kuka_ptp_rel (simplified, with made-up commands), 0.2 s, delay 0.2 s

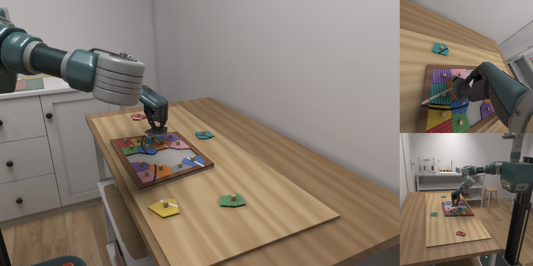R joints 75 44 -92 125 40 -103 116, 475 -127 90, 1 1 -100, 80 -61 1, 1, tips 15 35 125, 16 58 126, 6 44 69, -10 41 62, -22 39 56. Torso joints 679. Base. Camera 169 -1063 460, 41 83 -38, 90 -44 -1

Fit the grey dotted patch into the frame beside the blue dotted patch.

PTP_REL {A1 2.12, A2 1.54, A3 -5.55, A4 2.29, A5 2.84, A6 -0.56, A7 10.10}
GRIP(0.0)
